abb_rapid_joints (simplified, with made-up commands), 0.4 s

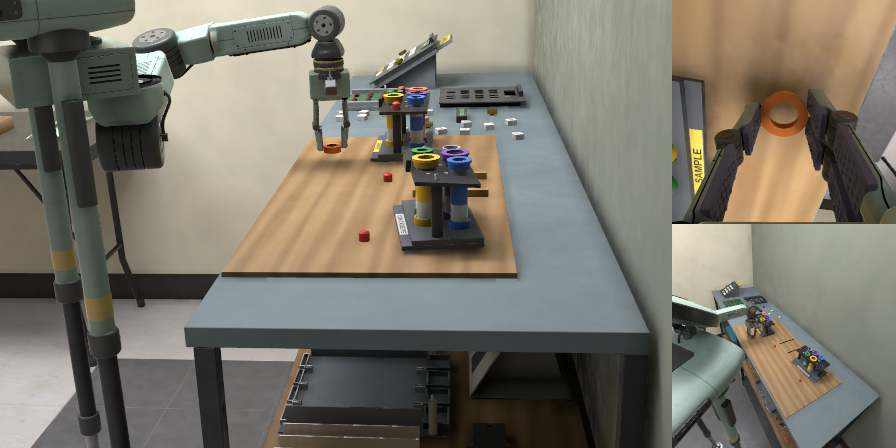R joints -68 105 79 104 73 97 77, 688 121 61, 0 1 -100, -91 42 0, 39. Torso joints 573. Base. Camera -180 -1604 502, 43 85 -31, 89 -46 -5
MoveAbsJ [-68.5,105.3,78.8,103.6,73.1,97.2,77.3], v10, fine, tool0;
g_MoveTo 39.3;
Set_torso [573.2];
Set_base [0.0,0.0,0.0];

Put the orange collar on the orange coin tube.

MoveAbsJ [-59.3,108.9,76.4,105.9,70.2,98.0,72.5], v300, fine, tool0;
g_MoveTo 30.1;
Set_base [0.2,0.1,0.0];
